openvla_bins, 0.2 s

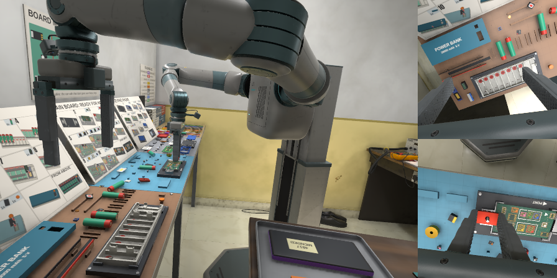R -148 81 1051, -7 97 21, -4 21 -98, 37. L -253 20 465, -7 97 21, 27 -19 94, 128. Base. Camera 352, 7 -97 -21

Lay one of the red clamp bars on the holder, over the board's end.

128 129 128 128 128 128 54 128 128 128 128 128 128 255 128 128 128
